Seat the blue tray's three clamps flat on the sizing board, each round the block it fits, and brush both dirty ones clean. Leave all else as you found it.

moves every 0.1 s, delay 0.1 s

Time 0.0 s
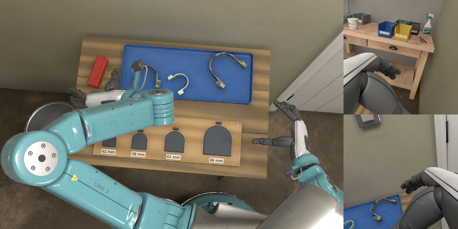C577 R564756305432557546553495584096t515488623i521606624m504606625e630781236 L453733327467566567590500544096t515512623i521394624m504394625e441669273

hold
B498504504
B491515515
B483529529
B477540540
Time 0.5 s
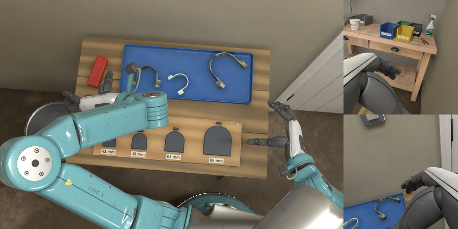C577 R558756304430557544551496586096t515488623i521606624m504606625e627781237 L446733323465566566589501546096t515512623i521394624m504394625e437669271

B474544545
B475542543
B480534535
B487521523
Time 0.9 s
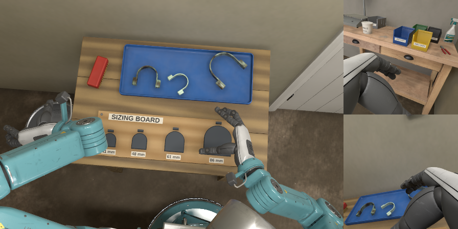C577 R523756299426557535539495592096t515488623i521606624m504606625e602781241 L410733303457566561582500557096t515512623i521394624m504394625e410669251

hold
hold
hold
hold
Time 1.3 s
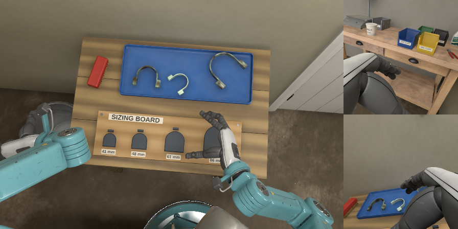C577 R518756297425557533537495593096t515488623i521606624m504606625e595781242 L405733299456566560581500559096t515512623i521394624m504394625e402669243

hold
hold
hold
hold
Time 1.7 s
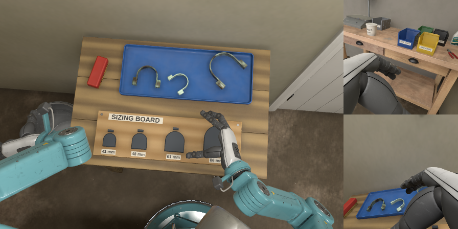C577 R518756297425557533537495593096t515488623i521606624m504606625e595781242 L405733299455566560580500559096t515512623i521394624m504394625e402669244

hold
Lm500503500
Li498500500m500520498
Li496500500m500547483
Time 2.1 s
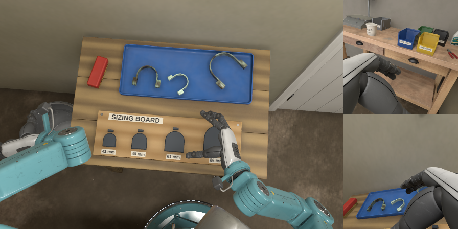C577 R517756297425557533537495593096t515488623i521606624m504606625e595781242 L405733299455566560580500559096t515512623i521394624m504396625e402669244

Li495500500m502555459
Lm502538454
Li498500500m502515468
hold
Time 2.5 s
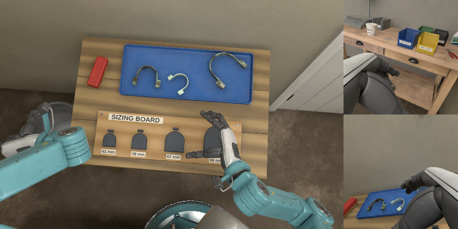C577 R517756297425557533537495593096t515488623i521606624m504606625e595781242 L405733299455566560580500559072t515512623i516396624m506455582e402669244

Lm500501496
hold
L499501500501499499500
L497504500503497496500
L494510499506493491500e492508492
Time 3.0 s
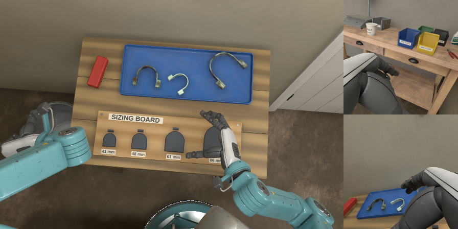C577 R517756297425557533537495593096t515488623i521606624m504606625e595781242 L404733299455566560580499560072t515512623i516394624m506457575e402669244

L491518499511488485500e488513488
L490525500515484479500e483520484
L492532503518480473500e479529481
L496539506520476469500e479536483
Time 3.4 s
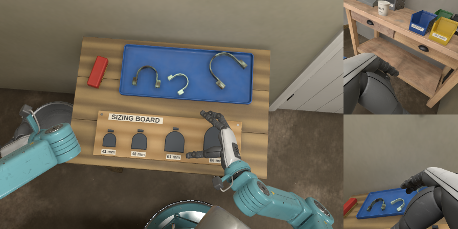C577 R518756297425557533537495593096t515488623i521606624m504606625e595781242 L402739299459566562570480568072t515512623i516394624m506457574e397675239

L503546511522472465500e479544485
L513549518522470461500e481550489
L525550525520469459500e485554497
L537548532517469457500e491555507
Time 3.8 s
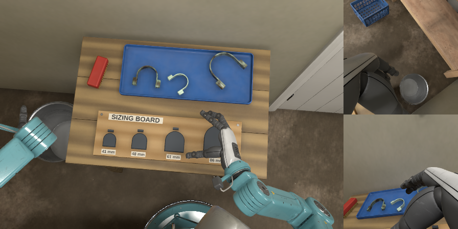C577 R517756297425557533537495593096t515488623i521606624m504606625e595781242 L403759304468566568513431572072t515512623i516394624m506457574e388693233

L548543539514469457500e496554515
Re500499499 L558535543511471458500e502551523
L565527545507474459500e507546528
L569516546505478462500e512536534
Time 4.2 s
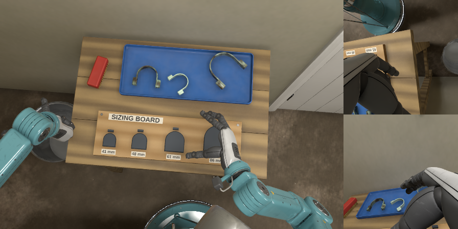C577 R517756297425557533537495593096t515488623i521606624m504606625e595782242 L423777319479569569440435547072t515512623i516394624m506457574e386716239

L569511541502482466500e516529537
L566503538500485471500e517521536
L560498532499488475500e518515534
L551495526498491480500e517509529
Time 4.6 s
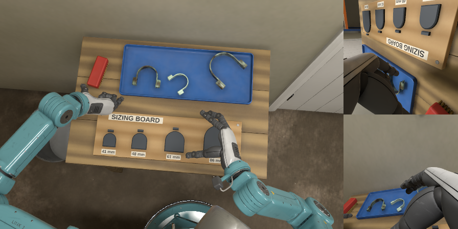C577 R517756297425557533537495593096t515488623i521606624m504606625e595781242 L453782336496575566406474523072t515512623i516394624m506457574e393729254

L540494520498494485500e514505523
L529495513499496489500e511502517
L518497508500498493500e506501510
hold
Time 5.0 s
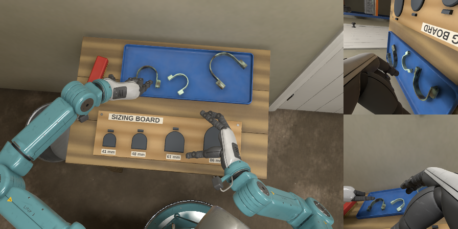C577 R517756297425557533537495593096t515488623i521606624m504606625e595781241 L470781344506577564401496514072t515512623i516394624m506457574e400732265

hold
L500500500500500500500
hold
L500501500t500498500i500501500
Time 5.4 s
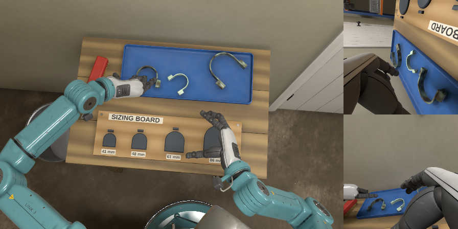C577 R517756297425557533537495593096t515488623i521606624m504606625e595781242 L473780345508577564401500513072t515512623i516394624m506457574e400732266

R503497503500495500500 L503507504t500493502i500507502
R506493506500489500500 L508515509t500491501i500509501
R509490510500485500500 L512521513t500492501i500508501
R510489511500482500500 L513523514
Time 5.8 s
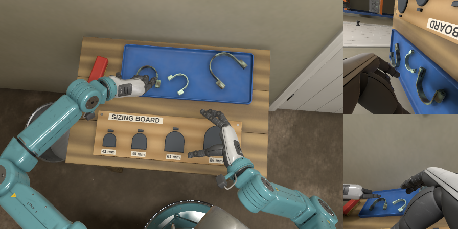C577 R518755298422557527530495595096t515488623i521606624m504606625e599779243 L475783347508577564401500513062t515506624i516401625m506457574e402734268

R510487511500481500500 L512523513i500503500
R510487511500481500500e533474514 L511521512t500493501i500509501m500500498
R510487510500481500500 L507514509t499500500i500501500m501500500
R510487510500481500500 Lt500501500i500498500
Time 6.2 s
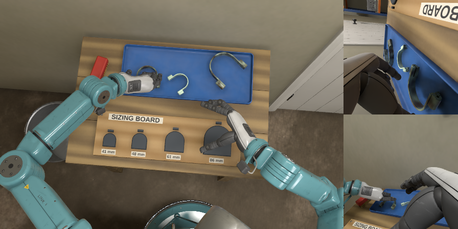C577 R522750301418557509507495600096t515488623i521606624m504606625e612770249 L480791351508577563401500513055t515502625i516406625m506457574e409740273

R509487510499481500500 L501501500t500502499m500500501
R509487511499481501500
R509487511500482501500
R509487511500482500500
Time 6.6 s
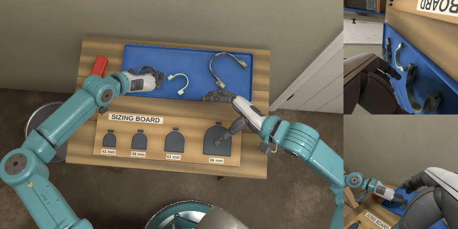C577 R526745305419558486480495598096t515488623i521606624m504606625e620760255 L481794353508577564401500513054t515501625i516406626m506457574e411741273

R508488510500482500500
R507490508500484500500 L499500500
R505494505500490500500
hold
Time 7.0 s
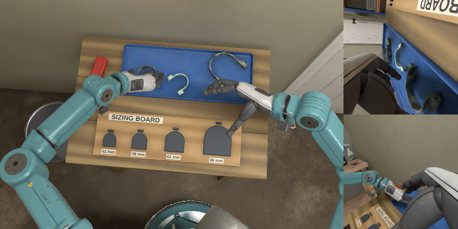C577 R531739309426557464453495588096t515488623i521606624m504606625e620754261 L481794353508577564401500513054t515501624i516406626m506457574e410740273

hold
hold
L500505500
L500511500
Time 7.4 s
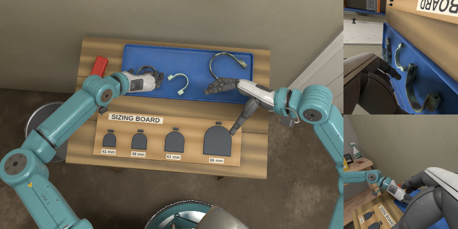C577 R531739309427557462450495587096t515488623i521606624m504606625e620753262 L481794353508577564401500513054t515501624i516406626m506457574e410740273

L501513500
L501512500
R500499500
L500503500
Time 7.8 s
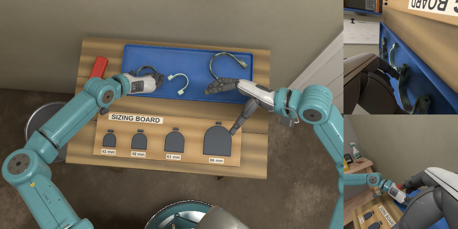C577 R531739309427557462450495587096t515488623i521606624m504606625e620753262 L481798353508577564401500513054t515501624i516406626m506457574e412743273

L500500500
Lt500494500i500504500
hold
Lt500494500
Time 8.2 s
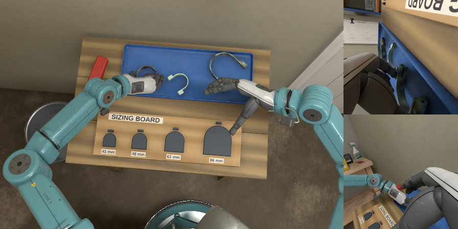C577 R531738309427557462451495587096t515488623i521606624m504606625e620753262 L481799353508577564401500513050t515498624i516408626m506457574e412743273

Lt500494500i500504500
Lt500494500
Lt500495500i500504500
Lt500495500i500504500
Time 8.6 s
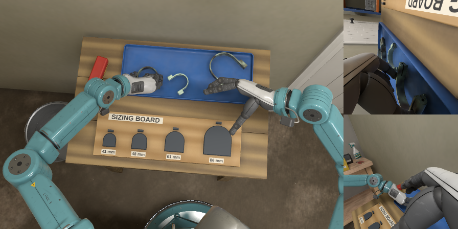C577 R531738309427557462451495587096t515488623i521606624m504606625e620753262 L481799353508577564401500513041t515491624i516412626m506457574e412743273

Lt500494500i500506500m500500499
Lt501486499i501514499m500500497
Lt501479498i501521499
Lm500500497
Lt501477497i501522498m500500497
L500497500m500500497
L500491500m500500497
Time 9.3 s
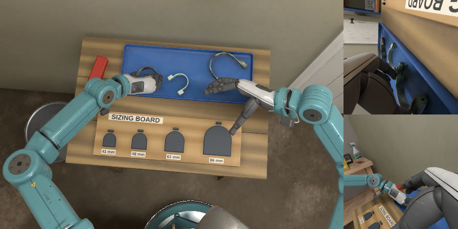C577 R531738309427557462451495587096t515488623i521606624m504606625e620753262 L481799353508577564401500513038t515489624i515414626m506457570e412743273

L500486500
L500485500m500500497
L500488500
L500494500t502478497m500500497
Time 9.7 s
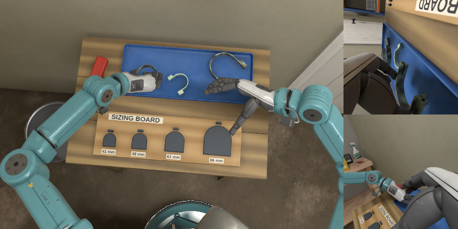C577 R531738309427557462451495587096t515488623i521606624m504606625e620753262 L481794353508577564401500513038t515489624i515414626m506456566e411741273

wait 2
Lm500499498
hold
L503496494
L507488484
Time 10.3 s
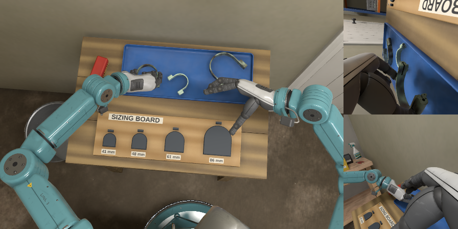C577 R531738309427557462451495587096t515488623i521606624m504606625e620753262 L481793353508577564401500513039t515489624i515414626m506456563e410740273

L513485470499499500500
L518491457499498500500
L522498450499498500500
L523500448499498500500
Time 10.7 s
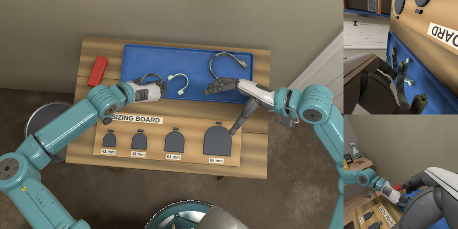C577 R531738309427557462450495587096t515488623i521606624m504606625e620753262 L486788341507577563401500511039t515489624i515414626m506455562e406738270

L523500448499497500500
L522500448499497500500
L522500449499498500500
L522500450499498500500e505518493
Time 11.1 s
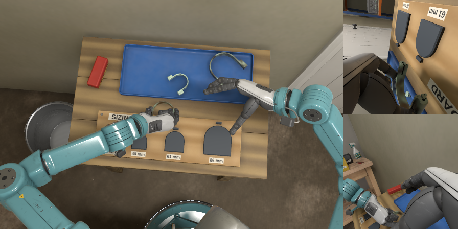C577 R531738309427557462450495587096t515488623i521606624m504606625e620753262 L495789319505578563400500508039t515489624i515414626m506455562e404743264

L518505458499498500500e507518494
L511514472e506517492
L505516485e504512493
hold
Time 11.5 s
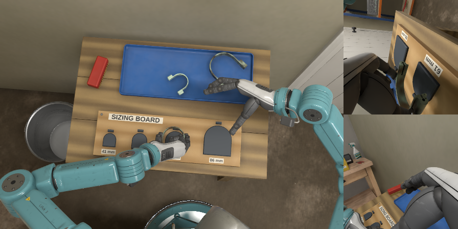C577 R531738309427557462450495587096t515488623i521606624m504606625e620753262 L501791301503578562400499505039t515489624i515414626m506455562e406750260

hold
L500500501
hold
hold
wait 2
